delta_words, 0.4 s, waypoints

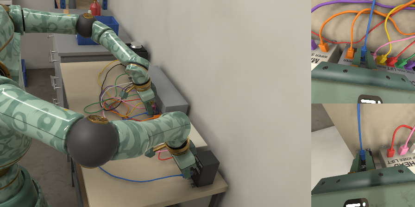R 175 651 627, 34 93 13, -36 0 93, 14. L 55 652 947, 30 95 11, -36 0 93, 14. Base. Camera 705, 7 54 84, 99 -12 0

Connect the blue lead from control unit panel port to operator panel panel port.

R right 7 away 2 tipaway 0 close 13 L right 7 up 1 away 3 tipaway 0 close 14 B500500500
